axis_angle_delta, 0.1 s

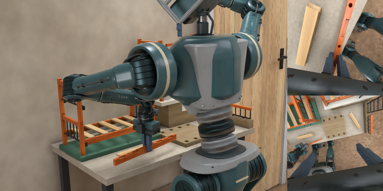R 389 -288 1281, -1 0 -100, 0 -100 0, 110. L 298 47 839, 0 0 -100, -99 -16 0, 11. Base. Camera -863 927 1406, 78 -58 -23, -61 -79 -4

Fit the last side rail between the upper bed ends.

right position: 0.0 0.0 0.0
left position: 0.3 0.1 1.5; rotation: 0.00 0.00 1.00 9.3; gripper: 0.0
